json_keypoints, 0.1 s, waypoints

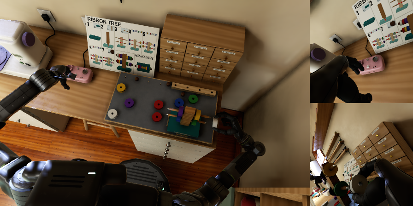R 414 -370 126, -2 100 -8, 90 5 42, 41, tips 15 18 124, 24 75 126, 6 74 125, -10 43 56, -22 41 51. L 478 379 186, 0 0 -100, -95 -33 0, 59, tips 15 -10 124, 24 -84 125, 6 -83 125, -10 -40 66, -21 -39 60. Base. Camera 77 -132 1059, 38 7 -92, 18 -98 0
{"right": {"points": [416.5, -489.6, 135.0, 386.7, -371.5, 113.0, 442.1, -368.5, 139.0], "thumb": [14.7, 18.2, 124.3], "index": [23.7, 74.8, 125.6], "middle": [6.3, 74.3, 124.8], "ring": [-10.0, 43.3, 55.9], "little": [-21.6, 41.4, 51.2]}, "left": {"points": [477.5, 378.5, 305.9, 440.5, 366.1, 185.8, 514.8, 391.6, 186.0], "thumb": [15.3, -9.9, 124.4], "index": [24.2, -83.6, 125.3], "middle": [5.8, -83.1, 125.2], "ring": [-9.7, -39.9, 65.9], "little": [-21.0, -39.4, 59.8]}, "base": [0.0, 0.0, 0.000]}

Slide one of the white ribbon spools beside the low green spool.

{"right": {"points": [402.6, -478.7, 120.8, 381.4, -358.3, 118.9, 423.8, -359.6, 138.4], "thumb": [17.1, 47.2, 116.4], "index": [21.9, 58.3, 122.2], "middle": [6.1, 60.7, 120.8], "ring": [-10.2, 43.6, 55.6], "little": [-21.2, 41.4, 51.3]}, "left": {"points": [477.1, 379.1, 305.9, 439.6, 366.4, 185.8, 514.9, 392.2, 186.0], "thumb": [14.7, -9.2, 124.4], "index": [24.2, -83.8, 125.3], "middle": [5.8, -83.1, 125.3], "ring": [-9.7, -39.8, 65.8], "little": [-21.7, -39.5, 59.4]}, "base": [0.0, 0.0, 0.001]}
